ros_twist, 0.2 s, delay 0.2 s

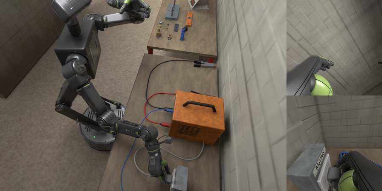R 530 -679 951, 62 -27 -74, -37 -93 3, 12, tips 9 35 121, 14 79 126, 6 45 62, -10 43 56, -22 42 51. L 365 -100 1440, 8 -99 8, -99 -9 -6, 96, tips 15 12 123, 21 -106 124, 4 -106 125, -13 -107 122, -28 -104 102. Camera 420 -877 1848, -2 60 -80, 100 2 -1

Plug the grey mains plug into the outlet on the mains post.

right_twist: {linear: {x: -0.002, y: -0.016, z: 0.006}, angular: {x: 0.00, y: 0.00, z: 0.00}}
right_gripper: {position: 0.012}
right_thumb: {thumb_x: -0.022, thumb_y: -0.098, thumb_z: 0.037}
right_index: {index_x: -0.014, index_y: 0.151, index_z: 0.039}
right_middle: {middle_x: 0.000, middle_y: 0.000, middle_z: 0.000}
right_ring: {ring_x: 0.000, ring_y: 0.000, ring_z: 0.000}
right_little: {little_x: 0.000, little_y: 0.000, little_z: 0.000}
left_twist: {linear: {x: -0.002, y: 0.003, z: 0.001}, angular: {x: 0.00, y: 0.00, z: 0.00}}
left_gripper: {position: 0.096}
left_thumb: {thumb_x: 0.000, thumb_y: 0.000, thumb_z: 0.000}
left_index: {index_x: 0.000, index_y: 0.000, index_z: 0.000}
left_middle: {middle_x: 0.000, middle_y: 0.000, middle_z: 0.000}
left_ring: {ring_x: 0.000, ring_y: 0.000, ring_z: 0.000}
left_little: {little_x: 0.000, little_y: 0.000, little_z: 0.000}
